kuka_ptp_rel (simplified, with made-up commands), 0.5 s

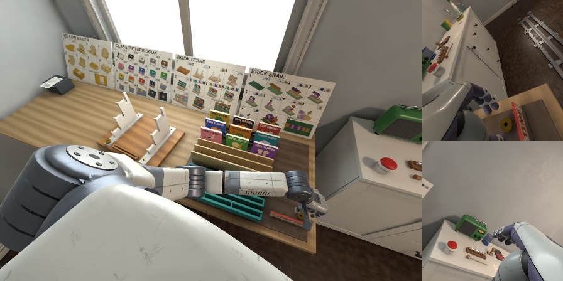R joints -28 64 31 130 36 -43 37, 501 -405 378, 53 0 -85, 85 0 53, 96, tips 15 -12 123, 21 106 124, 4 106 125, -13 107 122, -28 104 102. L joints 30 4 -60 82 28 -57 0, 469 -135 68, 0 0 -100, -52 85 0, 38, tips 15 -20 124, 24 -73 126, 6 -73 125, -10 -40 66, -21 -39 60. Torso joints 805. Base. Head 37 52. Camera 110 45 749, 49 36 -79, 60 -80 0

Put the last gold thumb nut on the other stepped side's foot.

R: PTP_REL {A1 0.00, A2 -0.01, A3 0.02, A4 0.06, A5 -0.02, A6 -0.05, A7 0.02}
L: PTP_REL {A1 -1.00, A2 -0.71, A3 -0.58, A4 -3.83, A5 -0.41, A6 3.68, A7 -1.18}
L: GRIP(38.4)
